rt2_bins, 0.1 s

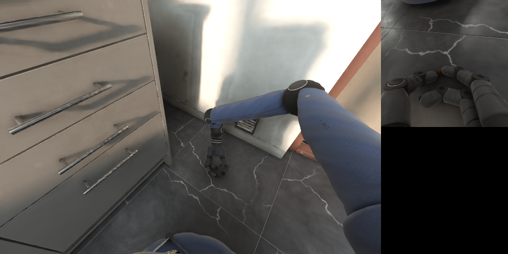R 610 -50 8, -66 -8 -74, 16 96 -25, 0, tips 0 -27 168, 15 3 169, -15 -25 119. Base. Head 10 45. Camera 134 12 864, 69 12 -71, 17 -99 0

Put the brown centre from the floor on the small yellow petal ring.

0 128 128 128 128 128 128 255 128 123 130 128 130 130 128 128 128 128 128 128 128 128
